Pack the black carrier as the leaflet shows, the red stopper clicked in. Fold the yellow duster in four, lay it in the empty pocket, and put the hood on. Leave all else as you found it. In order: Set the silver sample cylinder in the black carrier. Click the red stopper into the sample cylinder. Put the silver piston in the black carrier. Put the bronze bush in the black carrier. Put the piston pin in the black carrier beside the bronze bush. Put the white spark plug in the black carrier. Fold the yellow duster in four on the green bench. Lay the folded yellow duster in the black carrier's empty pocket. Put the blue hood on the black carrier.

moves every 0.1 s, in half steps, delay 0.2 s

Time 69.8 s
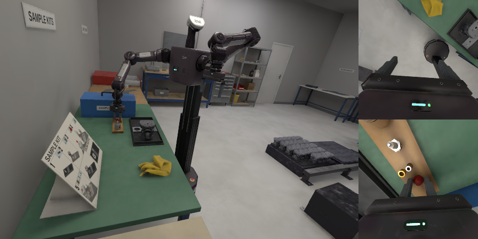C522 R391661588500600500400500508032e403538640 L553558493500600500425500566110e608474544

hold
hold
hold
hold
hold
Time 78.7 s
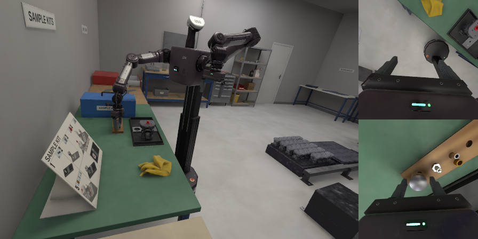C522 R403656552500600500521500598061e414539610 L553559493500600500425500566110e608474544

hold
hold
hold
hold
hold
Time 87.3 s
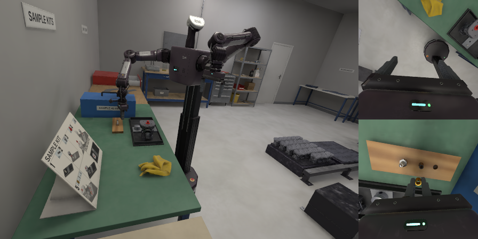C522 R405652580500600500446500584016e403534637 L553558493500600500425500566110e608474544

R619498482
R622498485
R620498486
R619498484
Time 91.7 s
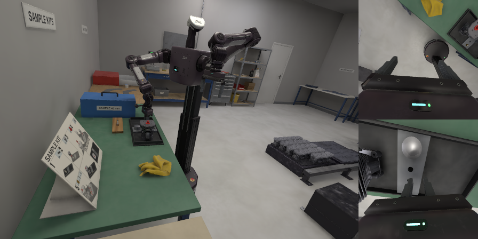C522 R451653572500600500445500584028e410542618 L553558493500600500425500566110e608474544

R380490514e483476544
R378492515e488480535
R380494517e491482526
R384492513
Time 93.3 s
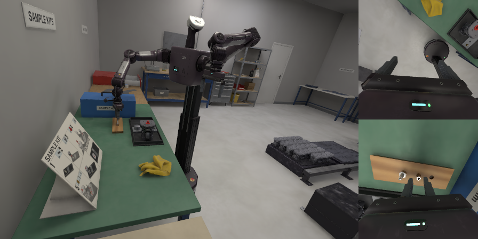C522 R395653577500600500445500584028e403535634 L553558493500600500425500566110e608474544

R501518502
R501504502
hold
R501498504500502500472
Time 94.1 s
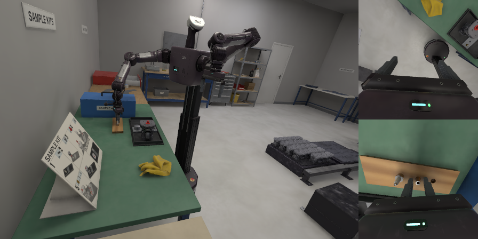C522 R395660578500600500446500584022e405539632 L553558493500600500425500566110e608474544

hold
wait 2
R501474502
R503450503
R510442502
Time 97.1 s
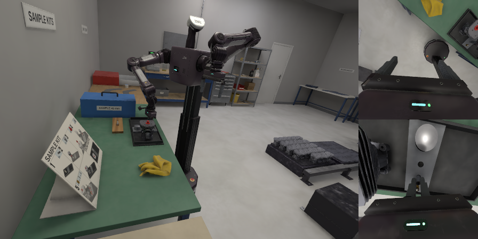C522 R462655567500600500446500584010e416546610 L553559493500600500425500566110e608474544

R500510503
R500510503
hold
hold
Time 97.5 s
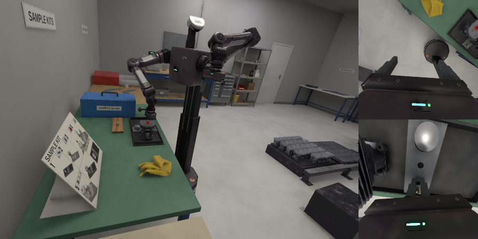C522 R462658567500600500446500584010e417548610 L553559493500600500425500566110e608474544

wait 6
R500500503500500500510
R500500503500500500508
hold
hold
hold
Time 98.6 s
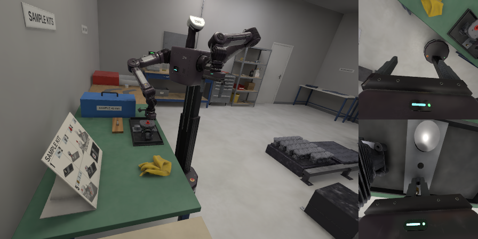C522 R462659567500600500446500584010e417548610 L553559493500600500425500566110e608474544

R501498502
R501486502
R500464503
R487456503500500500517
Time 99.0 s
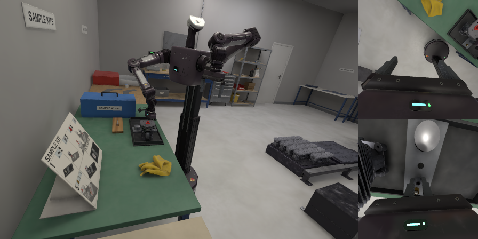C522 R462659567500600500446500584018e417548610 L553559493500600500425500566110e608474544

R463466503
R430478502
R399482500
R381484500
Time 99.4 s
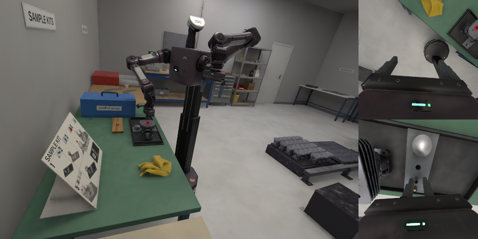C522 R456651567500600500446500584031e414543612 L553559493500600500425500566110e608474544

R374484501
R374484501
R372484499498500501500e487472525
R379484501
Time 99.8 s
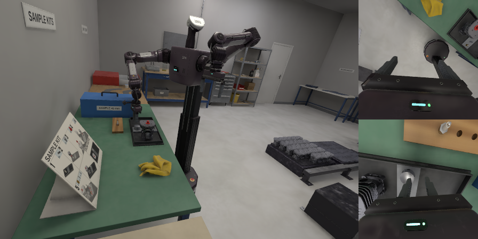C522 R430648566500600500446500584035e407537622 L553558493500600500425500566110e608474544

R389484501
R411492501
R445506500
R476512503
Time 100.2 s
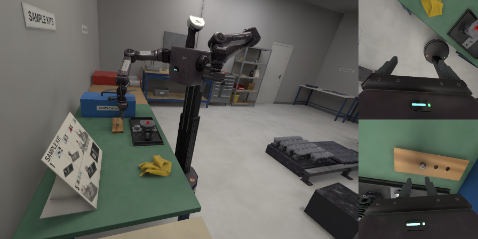C522 R404644566500600500446500584035e405532627 L553558493500600500425500566110e608474544

hold
R501500502
hold
hold
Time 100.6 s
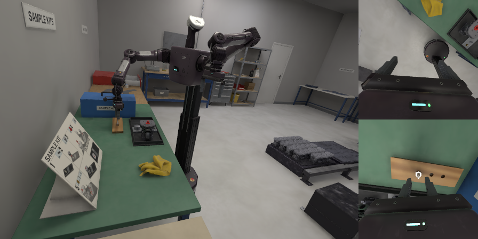C522 R399646566500600500446500584035e405533626 L553558493500600500425500566110e608474544

R501518504
R501538504
R501546504
R500544503
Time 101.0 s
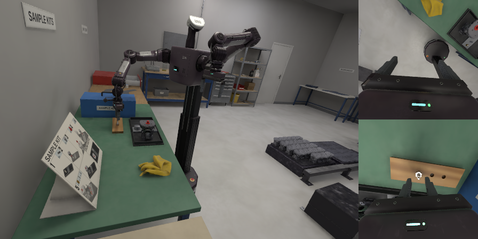C522 R399649566500600500446500584035e406534626 L553558493500600500425500566110e608474544

R500542503
R501536504
R503522503
hold
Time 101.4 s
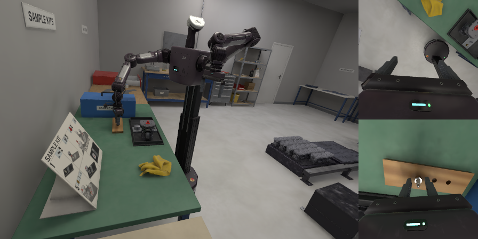C522 R399659566500600500446500584035e408540623 L553558493500600500425500566110e608474544

hold
R500498503500500500473
hold
hold
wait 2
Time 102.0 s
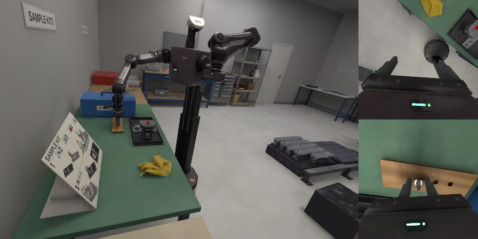C522 R399661566500600500446500584035e409542622 L553558493500600500425500566110e608474544

hold
hold
hold
R500472503
R501446502
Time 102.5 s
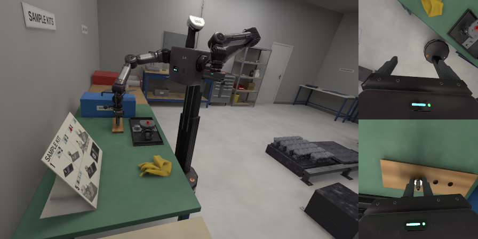C522 R399661566500600500446500584020e409542622 L553558493500600500425500566110e608474544

R513436502
R531442502e491462511
R565460499
R599478499
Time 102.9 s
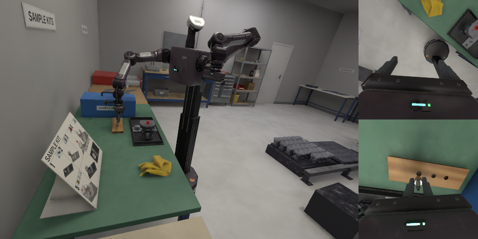C522 R401650566500600500446500584021e406537625 L553558493500600500425500566110e608474544

R621486496
R625486498
R625486498
R622488497
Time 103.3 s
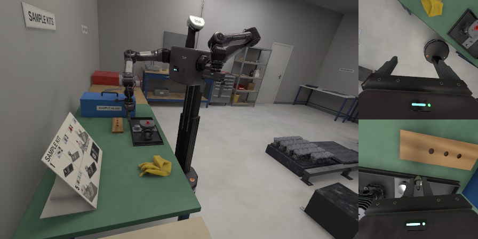C522 R423645565500600500446500584021e406534625 L553559493500600500425500566110e608474544

R601500497e522514455
R574514500e521516460
R545528500
R524538503
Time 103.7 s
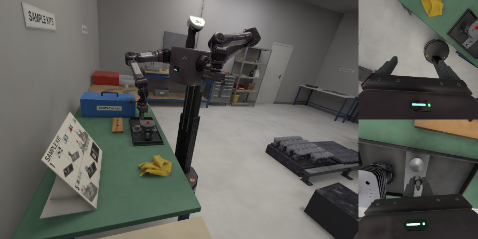C522 R447644564500600500446500584021e410537617 L553559493500600500425500566110e608474544

R511542504
R504540502
R503524503
R500506503
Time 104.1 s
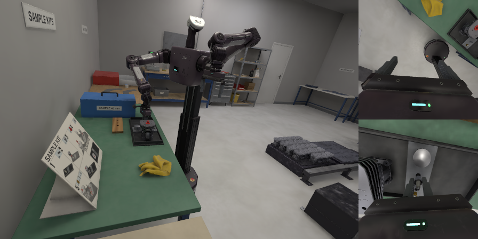C522 R453653564500600500446500584021e413542612 L553558493500600500425500566110e608474544

hold
hold
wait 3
R498500504
hold
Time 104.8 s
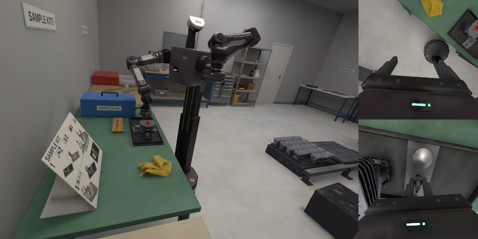C522 R453655564500600500446500584021e414544612 L553559493500600500425500566110e608474544

hold
R500498503
hold
R500500503
R503506503
R503510503
R501510502
R501508502
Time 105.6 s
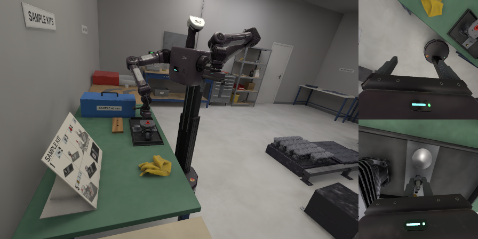C522 R453656564500600500446500584021e414545612 L553559493500600500425500566110e608474544

R500508503
R500510503
R500510503
R500508503
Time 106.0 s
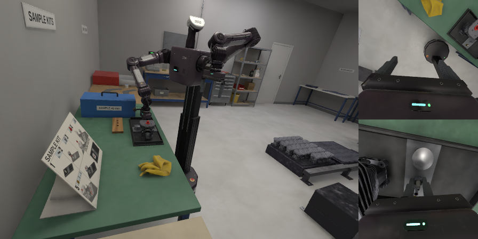C522 R453658564500600500446500584021e415546612 L553559493500600500425500566110e608474544

hold
hold
hold
hold
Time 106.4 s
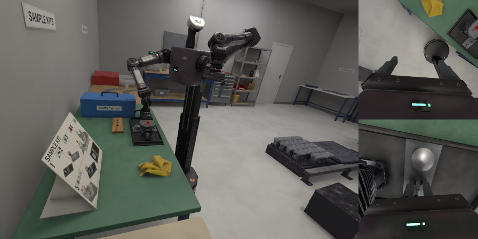C522 R453660564500600500446500584021e415547611 L553559493500600500425500566110e608474544

L500500503
L501504502501502504500
L503508497502504509500
L505512493503504513500e519526489
L503518492504506517500e525538483
L501526492506510519500e528546481
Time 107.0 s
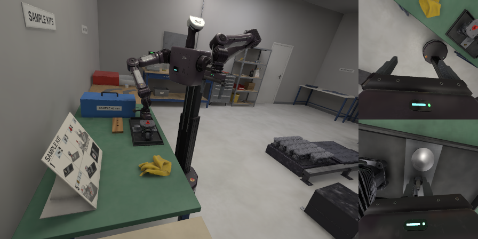C522 R453660564500600500446500584021e415547611 L553560492495600502427495568110e609476544

L498534491506512522500e527554479
R500500503 L492542491505514524500e527564476
L483550493507518526500e525572471
L475556495506522529500e518578466
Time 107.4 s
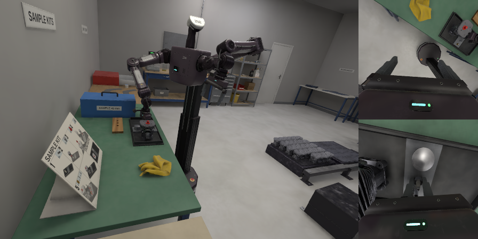C522 R453660564500600500446500584021e415547611 L553567489480598507434481573110e616486541

L462564499505526530500e513586463
L450570503504530529500e502588456
L440572510502534527500e489588451
L427572516499540527500e477588446
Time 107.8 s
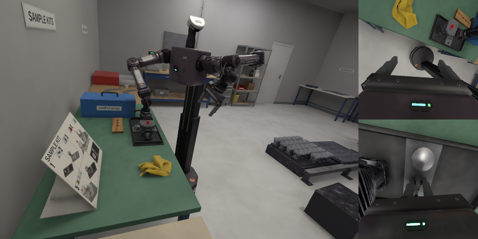C522 R453660564500600500446500584021e415547611 L546581487461590518455464582110e621503535

L416572522495544525500e462582443
L409570529494546524500e452574444
L407564533491550521500e438564440
L407560533486552517500e425548438
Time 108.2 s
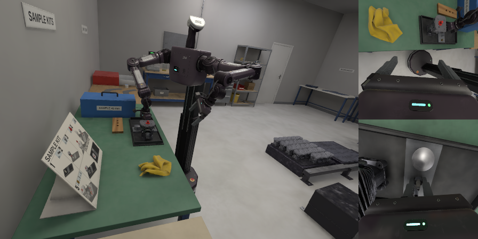C522 R453660564500600500446500584021e415547612 L530597490452582532491459591110e616521524

L410552533482554516500e418534442
L420548532481556511500e413522451
L430542529479556510500e407508451
L439536518475556508500e409494459
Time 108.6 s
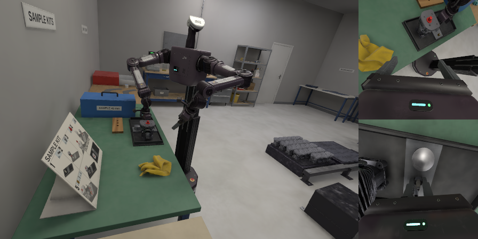C522 R453660564500600500446500584021e415547612 L509611497457579543534470589110e601532511

L450530509473554505500e410486467
L459522501473550502500e415478475
L468518491473546499500e418476478
L476512481473542497500e423470487
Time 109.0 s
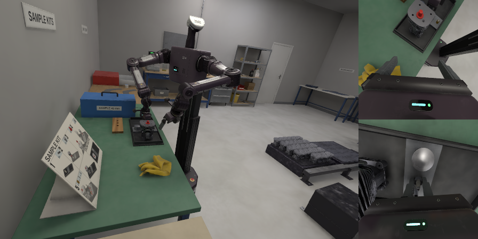C522 R453660564500600500446500584021e415547612 L496619500471585543570488570110e581532502

L482504476473538497500e434468491
L486500475476534497500e442468494
L492498475480528496500e449476499
L493494477485522497500e460480500
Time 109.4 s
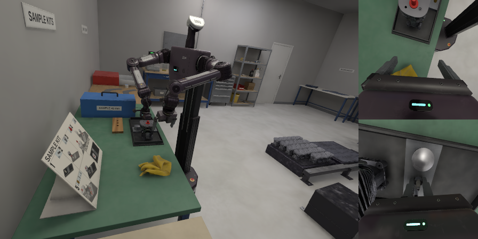C522 R453660564500600500446500584021e415547611 L491621495485593533589498546110e566525499

L496494483487516498500e467482502
L496496490490510498500
hold
L501498502
